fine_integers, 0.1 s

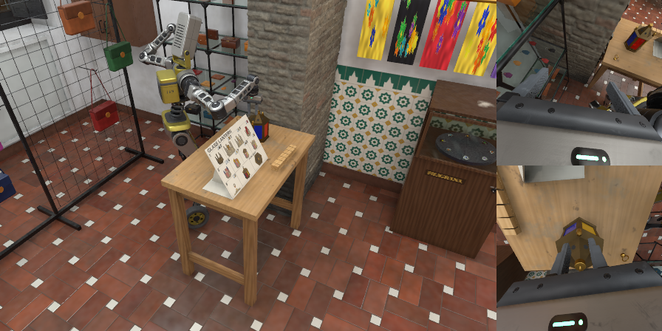R 371 -393 214, 1 0 -100, -78 63 0, 34. L 205 335 406, 66 -41 -63, -58 -81 -9, 110. Base. Camera -317 -2187 1223, 28 76 -59, 94 -35 -1
37068,-39308,21447,-13514,28285,-5,3353,20466,33464,40598,25328,-8730,12418,11000,0,0,0

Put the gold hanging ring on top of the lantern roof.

37056,-39071,23366,-15659,27174,-1,3353,20466,33470,40594,25328,-8730,12419,11000,1,-1,-1
